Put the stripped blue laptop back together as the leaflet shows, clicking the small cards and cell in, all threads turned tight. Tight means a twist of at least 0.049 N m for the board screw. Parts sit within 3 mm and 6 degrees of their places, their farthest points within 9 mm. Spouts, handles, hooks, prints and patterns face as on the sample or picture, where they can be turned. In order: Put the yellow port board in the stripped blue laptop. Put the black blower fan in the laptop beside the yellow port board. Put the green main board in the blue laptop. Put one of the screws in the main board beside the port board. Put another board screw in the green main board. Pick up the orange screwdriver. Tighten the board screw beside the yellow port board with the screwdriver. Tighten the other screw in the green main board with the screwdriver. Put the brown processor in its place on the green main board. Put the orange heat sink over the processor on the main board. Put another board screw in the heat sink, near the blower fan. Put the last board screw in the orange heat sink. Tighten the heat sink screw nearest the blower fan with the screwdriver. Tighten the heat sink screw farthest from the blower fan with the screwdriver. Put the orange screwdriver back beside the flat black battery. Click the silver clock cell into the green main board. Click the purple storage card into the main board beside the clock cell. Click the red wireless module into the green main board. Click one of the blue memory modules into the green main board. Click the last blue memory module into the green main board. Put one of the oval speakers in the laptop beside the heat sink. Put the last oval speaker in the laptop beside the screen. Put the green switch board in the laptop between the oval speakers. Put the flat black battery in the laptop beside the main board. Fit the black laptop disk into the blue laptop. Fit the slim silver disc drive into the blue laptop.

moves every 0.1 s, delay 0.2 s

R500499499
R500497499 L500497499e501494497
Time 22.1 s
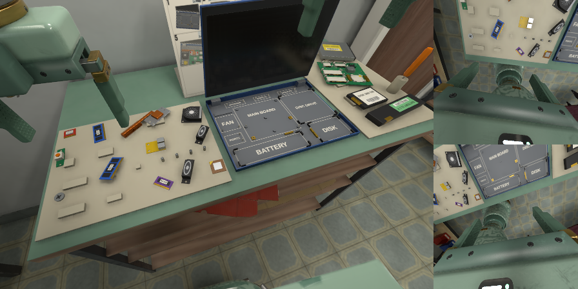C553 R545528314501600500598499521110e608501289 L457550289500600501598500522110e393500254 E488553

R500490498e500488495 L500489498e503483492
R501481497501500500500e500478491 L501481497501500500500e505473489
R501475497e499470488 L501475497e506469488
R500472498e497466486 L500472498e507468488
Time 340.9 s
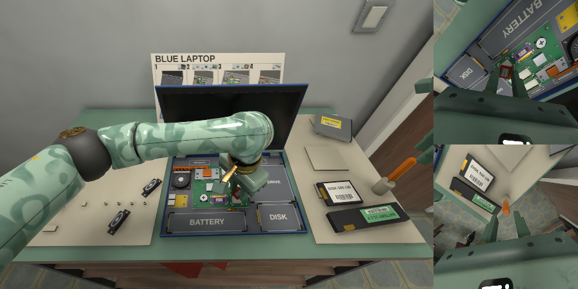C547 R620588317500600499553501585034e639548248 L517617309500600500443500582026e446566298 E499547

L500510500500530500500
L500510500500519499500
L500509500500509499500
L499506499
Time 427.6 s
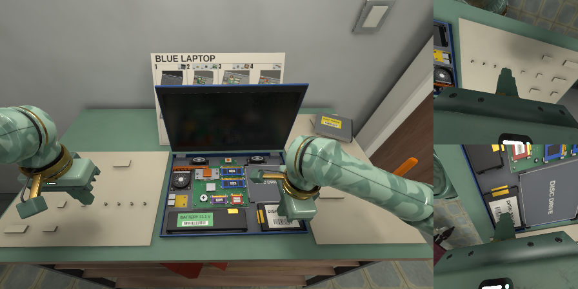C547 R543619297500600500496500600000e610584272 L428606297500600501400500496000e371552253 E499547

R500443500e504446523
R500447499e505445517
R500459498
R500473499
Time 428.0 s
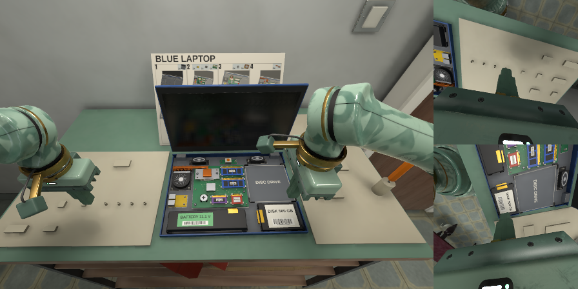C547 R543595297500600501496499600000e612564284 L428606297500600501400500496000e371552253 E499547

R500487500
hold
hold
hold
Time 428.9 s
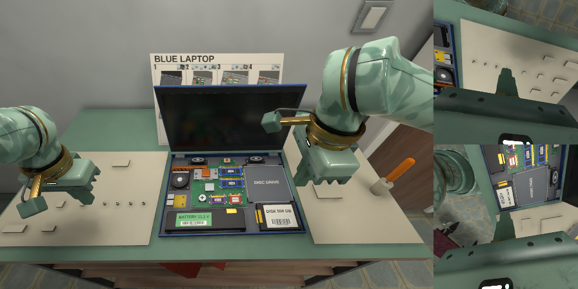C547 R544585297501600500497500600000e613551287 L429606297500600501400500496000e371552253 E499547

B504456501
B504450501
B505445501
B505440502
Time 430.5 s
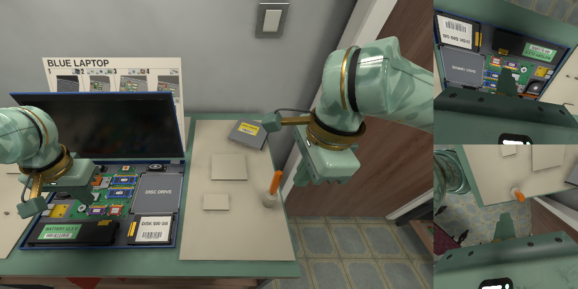C547 R543585297500600500497500600000e612551287 L428606297499600501400499496000e371552253 E499547

hold
hold
hold
R499500508501497499540 L506500503503500500500
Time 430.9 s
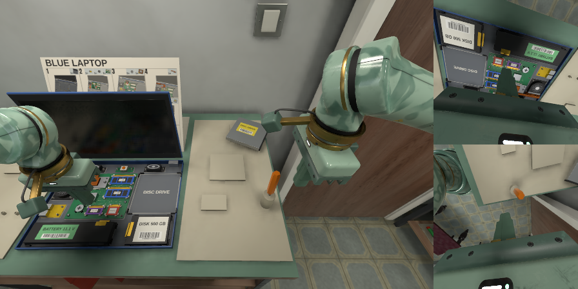C547 R543585297500600500497500600000e613551287 L428606297500600501400500496000e371552253 E499547

R497500518502494499540e494495505 L512501506506500499500
R496500532504490498540 L521503511511500499500
R494500545506486496540 L529504516516500499500
R493501553507483495540e479503514 L534504519519500499500
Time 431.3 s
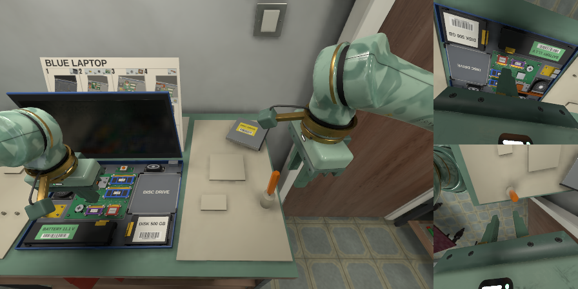C547 R543585303502600502490498600040e612550288 L432607299500600507400501496000e372553254 E499547

R492501556507482494538 L536504520520500498500
R493501556508482494500e475506513 L536504520520500498500
R492502556508482494500e473510513 L537504519520500498500
R493508553508482492500e473513511 L535504519519500498500
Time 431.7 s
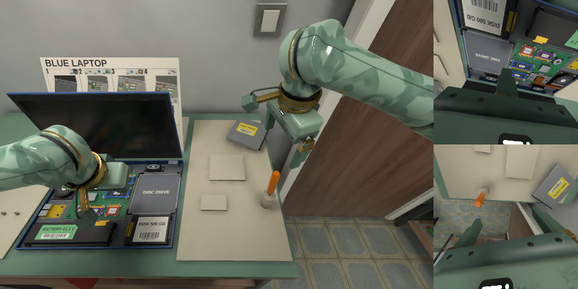C547 R539586325508599512465492593107e603551294 L447609308502594534400503497000e377560262 E499547

R493516550508481491500e471522508 L533504518518500498500
R493525546509481490500 L525502513514500498500
R493533542510482489500 L516501507509500499500
R494538540510482487500 L507500504
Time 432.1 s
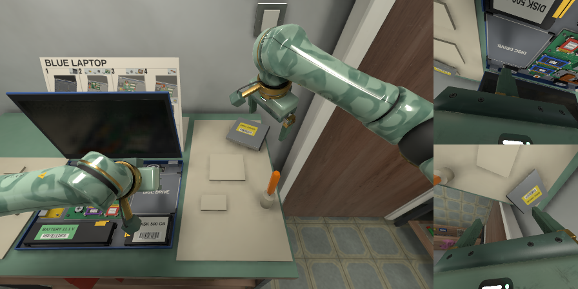C547 R536591348514596524440489579107e591557298 L461610316504582557400506498000e387570270 E499547

R495540539510482486500 L502500501502500500500
R495539538510483487500
R495536535509485487500
R497527527507489489500
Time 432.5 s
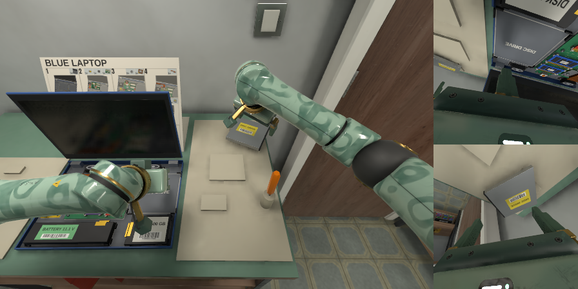C547 R533607365523588541420494559107e578571297 L464611317504578562400507498000e390573272 E499547

R498516517504492493500
R499507508
hold
R500500500501500500500
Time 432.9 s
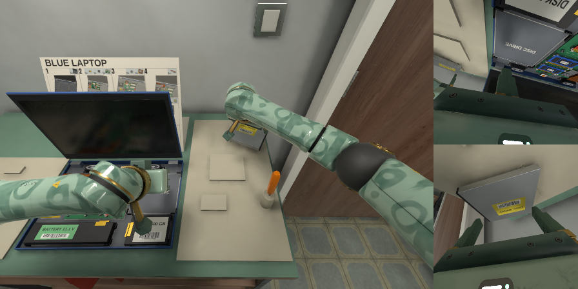C547 R532617375528581551411502546107e571573297 L464611317504578562400507498000e390574272 E499547

R500500500501500500500
hold
hold
R499502499
R499504499
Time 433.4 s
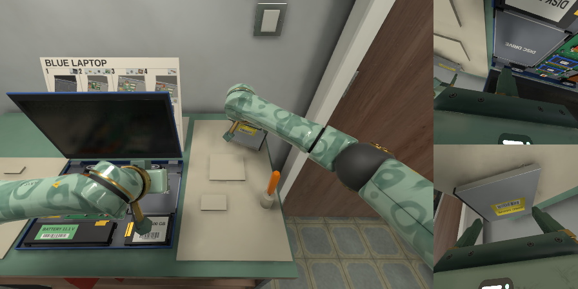C547 R532618376528581552411502546107e571573297 L464611317504578562400507498000e390574272 E499547

R500507499
R500508499
R500508499
R500507500
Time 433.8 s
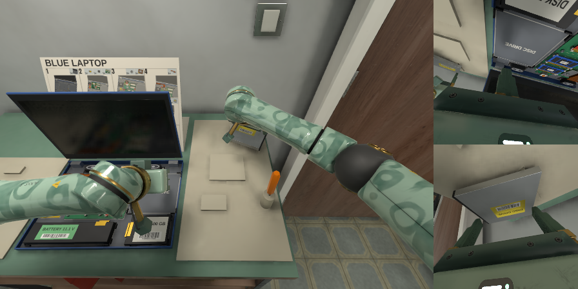C547 R532620375528581552411501546107e570574297 L464611317504578562400507498000e390573272 E499547

R500505500
R500505500
R500505500500497500500
R500505500500492500500
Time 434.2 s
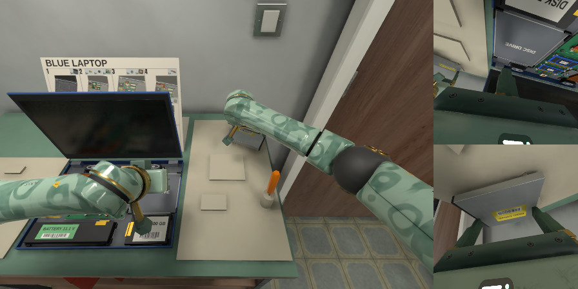C547 R532622376528580552411501546107e570575297 L464610317504578563400507498000e390574272 E499547

R500505500499486501500
R500505500499480501500
R500505500499477500500
R500505500499476500500
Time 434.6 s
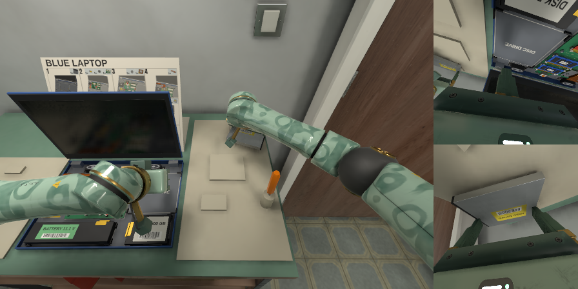C547 R531622376522580555407501536107e574575297 L464611317504578562400507498000e390574272 E499547

R500505500499476500500
R499505500499477500500
R500505500500483500500
R500504500500489500500
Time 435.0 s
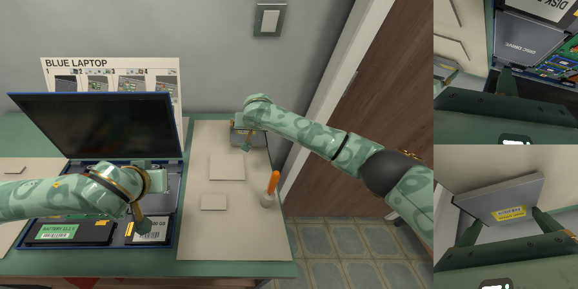C547 R531622376503581559400502502107e584575295 L464611317504578563400507498000e390574272 E499547

R500500499499494500500
R501495499
R501490500
R500487500
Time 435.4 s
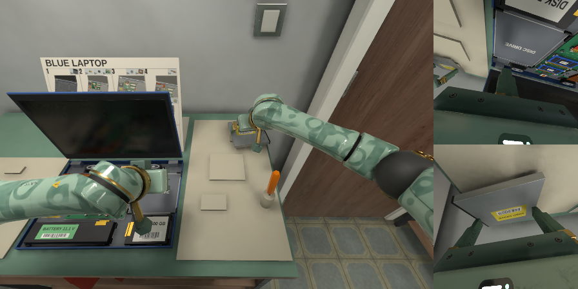C547 R530622376492581558401501484107e588574293 L464611317504578562400507498000e390574272 E499547

R500492499
hold
R500499500
hold
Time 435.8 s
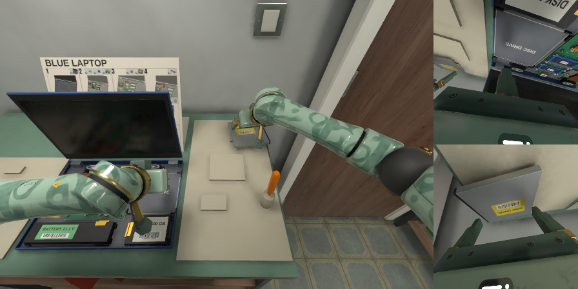C547 R531618376492581558401501484107e589572294 L464610317504578562400507498000e390573272 E499547

hold
hold
R510500501500500501460 L509500503
R521501503501499502460 L519500507500498500500
R535502505501499504460 L534501513500497500500
